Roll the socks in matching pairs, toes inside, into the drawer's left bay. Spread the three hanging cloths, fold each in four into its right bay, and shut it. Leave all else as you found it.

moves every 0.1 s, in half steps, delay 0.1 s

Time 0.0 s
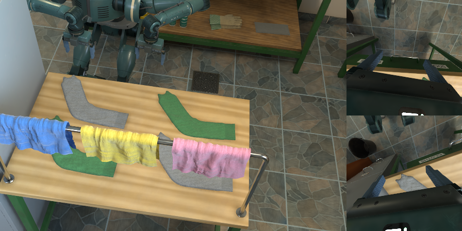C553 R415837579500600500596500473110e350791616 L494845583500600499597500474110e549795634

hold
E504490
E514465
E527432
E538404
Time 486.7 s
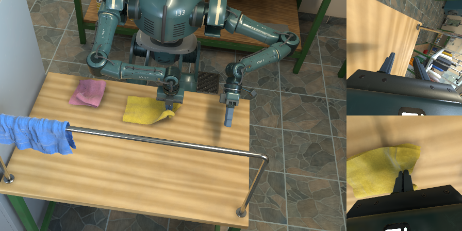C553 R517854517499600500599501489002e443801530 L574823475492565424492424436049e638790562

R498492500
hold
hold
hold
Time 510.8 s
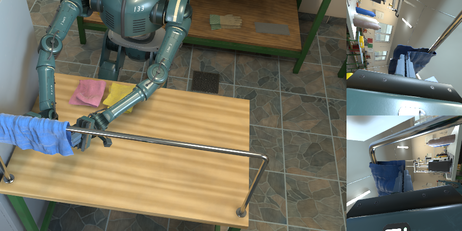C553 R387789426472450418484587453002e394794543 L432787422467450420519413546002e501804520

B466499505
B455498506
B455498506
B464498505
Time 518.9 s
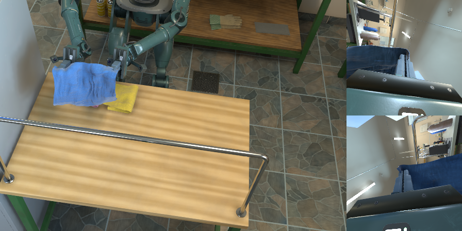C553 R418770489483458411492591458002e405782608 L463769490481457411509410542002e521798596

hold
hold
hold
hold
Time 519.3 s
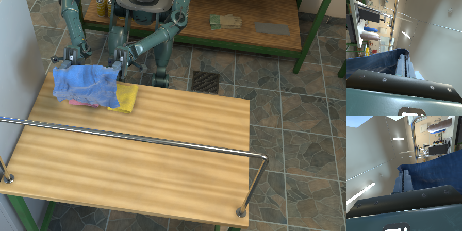C553 R418770488483458411492591459002e406782608 L463770490481458411509409541002e521798597

hold
hold
hold
hold
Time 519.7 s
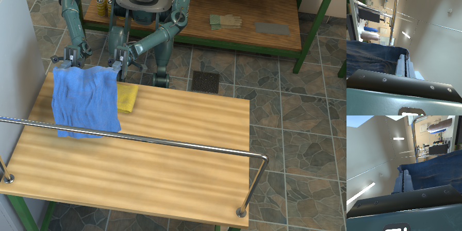C553 R418770488483458411492591459002e406782608 L463770490481458411509409541002e521798597

hold
hold
hold
hold
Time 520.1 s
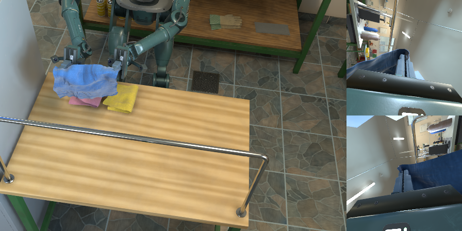C553 R418770488483458411492591459002e406782608 L463770490481458411509409541002e521798597

hold
hold
hold
hold
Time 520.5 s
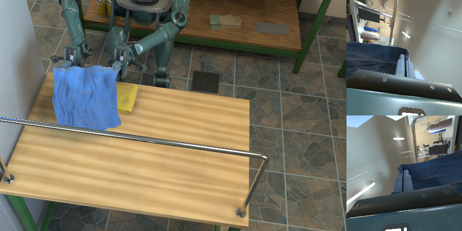C553 R418770488483458411492591459002e406782608 L463770490481458411509409541002e521798597

hold
hold
hold
hold
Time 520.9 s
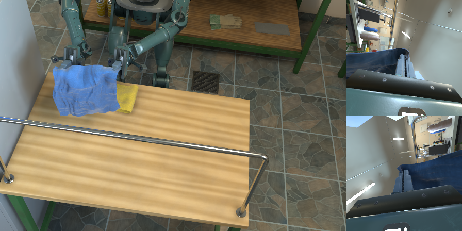C553 R418770488483458411492591459002e406782608 L463770490481458411509409541002e521798597

hold
hold
hold
hold
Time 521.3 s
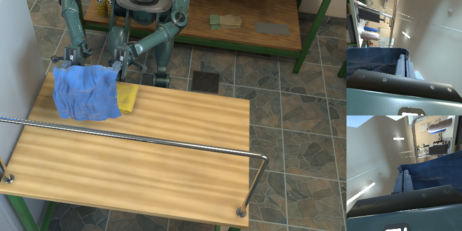C553 R418770488483458411492591459002e406782608 L463770490481458411509409541002e521798597

hold
hold
hold
hold
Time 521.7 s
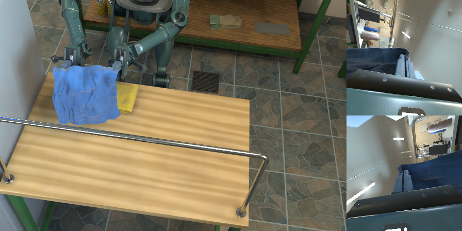C553 R418770488483458411492591459002e406782608 L463770490481458411509409541002e521798597

hold
hold
hold
hold
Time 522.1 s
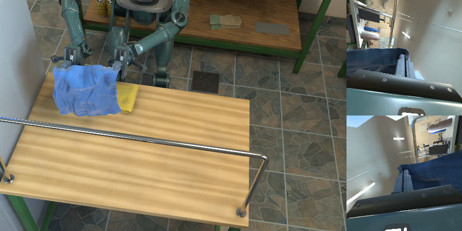C553 R418770488483458411492591459002e406782608 L463770490481458411509409541002e521798597

hold
hold
hold
hold
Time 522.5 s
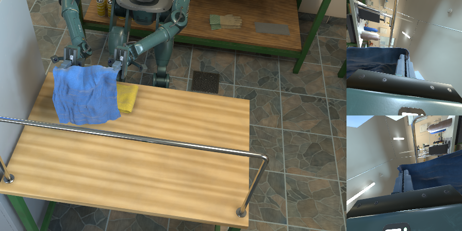C553 R418770488483458411492591459002e406782608 L463770490481458411509409541002e521798597

hold
hold
hold
hold
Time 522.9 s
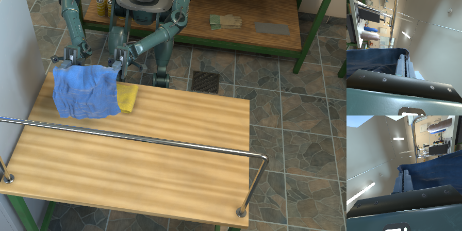C553 R418770488483458411492591459002e406782608 L463770490481458411509409541002e521798597

hold
hold
hold
hold
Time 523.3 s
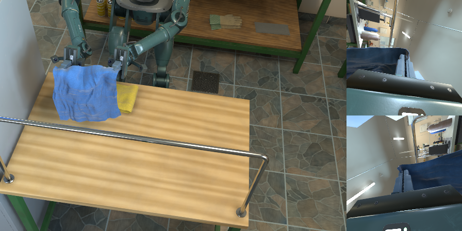C553 R418770488483458411492591459002e406782608 L463770490481458411509409541002e521798597

hold
hold
hold
hold
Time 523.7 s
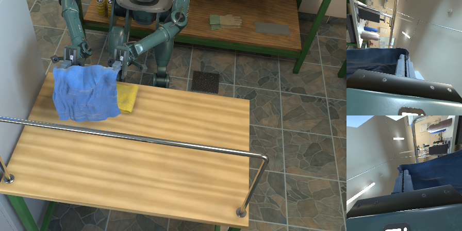C553 R418770488483458411492591459002e406782608 L463770490481458411509409541002e521798597

hold
R502500504502500500500 L502500502502500500500
R505500508506500499500 L505500506506500499500
R508500513512500497500 L511502511512498499500
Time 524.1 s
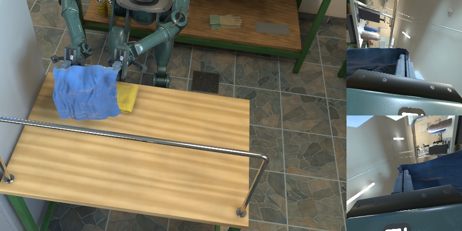C553 R418771489483458411492591459002e405781609 L463770490481458411509409541002e521798597

R510500521516498496500 L514502519516498496500
R515500525518498498500 L516500520518498496500
R515500527520498498500 L516502520520498496500
R517502526522498498500 L516502520520498496500
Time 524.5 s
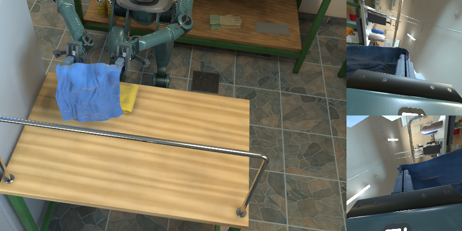C553 R420770493483468407494595468002e397777611 L466770493482468407507405531002e528801596

R515502527520498496500 L517502522520498496500
R517502526520498496500 L517502522522498496500
R515502527520498498500 L516502520522498496500
R515500527520498498500 L514504521520498496500
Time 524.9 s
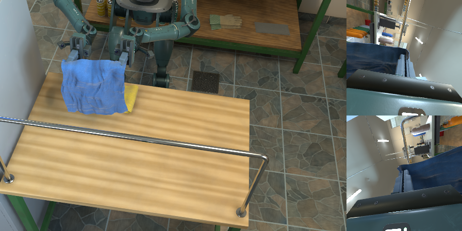C553 R423771498483482403496598483002e391772614 L470771498483482403504402517002e536800596

R515502527522498496500 L515504523520498498500
R517502526522498496500e489468513 L517504522520498498500
R515502527520498498500e491466513 L517502522520498496500
R513502529520498498500 L519502522522498496500
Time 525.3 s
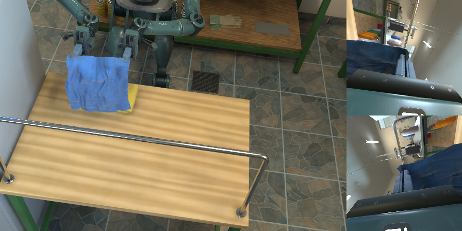C553 R427771504485497401499600497002e388766617 L473771502484497401502400503002e541798596

R515502528520498496500 L517502522522498496500
R517502528522498496500 L517502522522498496500
R515502527522500498500 L517502522520498496500
R515500528520498498500 L519502522520498498500
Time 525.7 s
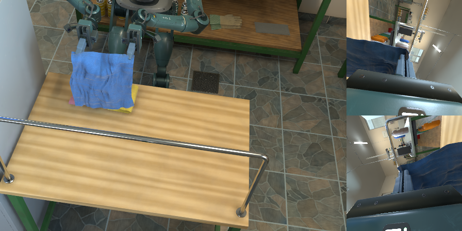C553 R430772510486512402501599512002e386760619 L476772507485512402499401488002e544795596

R515502528520498498500 L519504522520498498500
R515502528520498496500 L517502522520498496500
R517502528520498496500 L517502524520498496500
R515502528520498498500 L517502524522498496500
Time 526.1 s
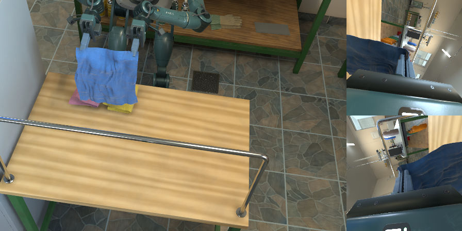C553 R433772516488526404503597526002e386756621 L480772512487526404497403474002e547792595

R515502528522498498500 L517502524522498496500
R515502528520500498500 L517502522520498498500
R515502527518500496500e507480507 L516502520518498498500
R512502521514498498500 L514502515514498498500
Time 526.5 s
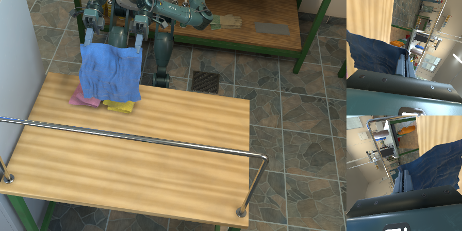C553 R436772522489540409504592540002e386752622 L483773517489540409495408460002e548789595

R506500513510498499500 L507500511510498497500
R503500506
hold
hold
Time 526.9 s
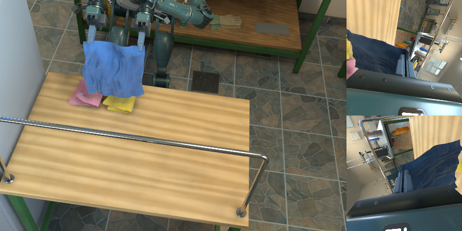C553 R438773525490547412505588546002e387750623 L485773520490547412494412454002e548787595

hold
hold
hold
R498500498 L500502498
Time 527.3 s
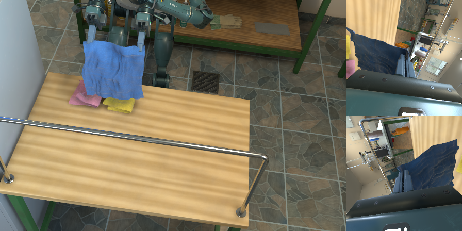C553 R438773525490547412505589546002e387750623 L485773520490547412495412454002e548787595

hold
hold
hold
hold
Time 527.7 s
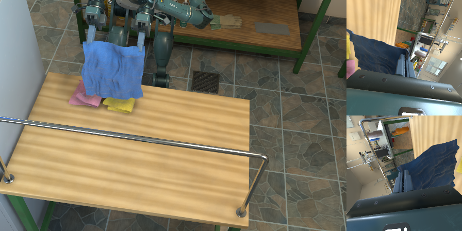C553 R438773525490547412505589546002e387750623 L485773520490547412495412454002e548787595

B502501500
B507505500
B514511500
B522516500
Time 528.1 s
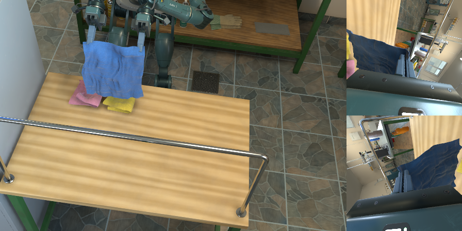C553 R438772524490546412505589546002e387750622 L486773519490547412494412454002e548787594

B529521501
R502502498 B534525501
B538529501
B543533501
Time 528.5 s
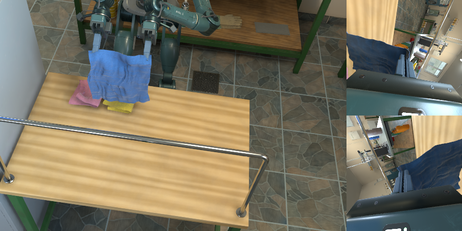C553 R445773512491547412505589546002e394750610 L493773507491547412495412454002e555787582

B547535501
B550537500
B550537500
B551538501
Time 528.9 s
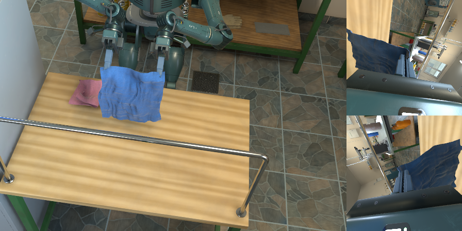C553 R458773491491547412505588546002e407750589 L506773486491547412495412453002e568787562

B550537501
B548536501
B545534501
B542532501
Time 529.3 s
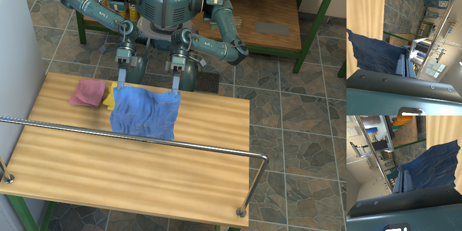C553 R472773468491547412505588546002e420750566 L519773463491547412495412453002e581787539

B537528501
B531523500
B525519500
B519514500
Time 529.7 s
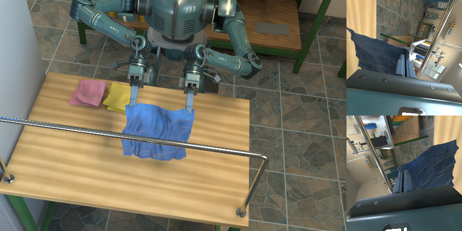C553 R483773451491547412504588546002e431750549 L530773446491547412495412453002e592787522

B512509501
hold
hold
hold
